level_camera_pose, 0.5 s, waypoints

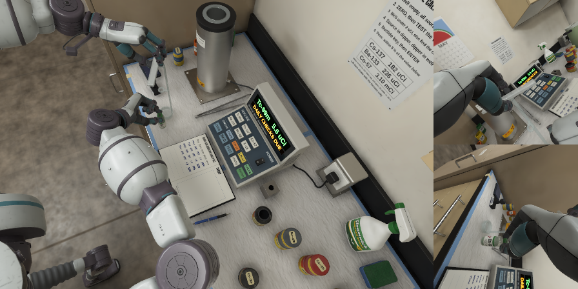R -167 801 506, 68 71 17, -16 -8 98, 4, tips 22 41 153, 24 75 155, 9 56 79. L -159 614 587, 52 85 0, -85 52 5, 20, tips 22 -36 153, 30 -76 155, 6 -77 154. Camera 921, 5 90 44, 100 -6 0
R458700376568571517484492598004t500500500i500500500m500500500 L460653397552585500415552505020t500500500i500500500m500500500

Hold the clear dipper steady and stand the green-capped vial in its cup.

R458702391569570517484492598000t501515496i502486495 L460654397552586500415552505006t500494499i500505498m500501500
